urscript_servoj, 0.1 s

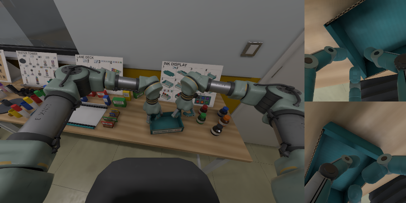R joints 87 37 -92 104 -126 104 29, 491 -169 926, 1 2 -100, -100 -9 -1, 9, tips 0 0 147, 16 9 108, -17 9 108. L joints 95 12 -105 95 -114 90 -28, 475 1 915, 0 0 -100, 11 -99 0, 28, tips 0 23 147, 18 -11 146, -18 -11 146. Torso joints 375. Base. Head 0 44. Camera 109 -1 1414, 72 0 -70, 0 -100 0
servoj([1.5128, 0.6542, -1.5971, 1.8225, -2.2069, 1.8176, 0.5079]) # right
rq_move(239) # right
set_thumb([0.000, 0.000, 0.147]) # right
set_index([0.016, 0.009, 0.108]) # right
set_middle([-0.017, 0.009, 0.108]) # right
servoj([1.6540, 0.2118, -1.8359, 1.6665, -1.9821, 1.5690, -0.4900]) # left
rq_move(205) # left
set_thumb([0.000, 0.023, 0.147]) # left
set_index([0.018, -0.011, 0.146]) # left
set_middle([-0.018, -0.011, 0.146]) # left
set_torso([0.375])
set_base([0.000, 0.000, 0.0000])
set_head([0.0026, 0.7647])

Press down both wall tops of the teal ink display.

servoj([1.5030, 0.6484, -1.6164, 1.8029, -2.2156, 1.8119, 0.4826]) # right
rq_move(238) # right
set_middle([-0.016, 0.009, 0.109]) # right
servoj([1.6533, 0.2127, -1.8355, 1.6654, -1.9808, 1.5692, -0.4924]) # left
rq_move(201) # left
set_index([0.019, -0.011, 0.146]) # left
set_middle([-0.020, -0.012, 0.147]) # left
set_base([0.000, 0.000, -0.0002])
